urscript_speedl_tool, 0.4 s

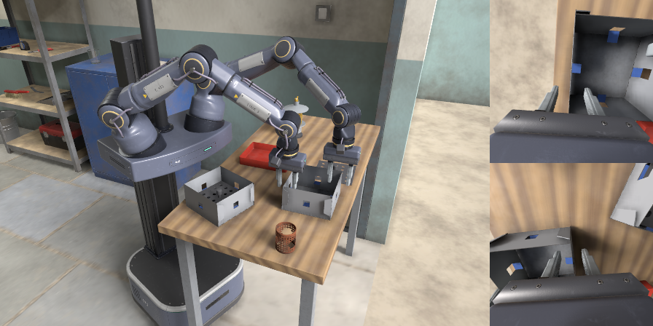R 122 662 1023, 2 100 9, -91 -2 41, 40. L 297 661 1042, -2 100 -9, -91 2 41, 50. Base. Camera 742, -1 49 87, 100 3 0

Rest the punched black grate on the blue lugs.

speedl(in_tool([0.069, 0.049, -0.113, 0.01, 0.06, 0.00]), a=5) # right
rq_move(162) # right
speedl(in_tool([-0.145, 0.062, -0.101, 0.00, -0.06, -0.04]), a=5) # left
rq_move(139) # left
set_base([0.000, 0.000, 0.000])
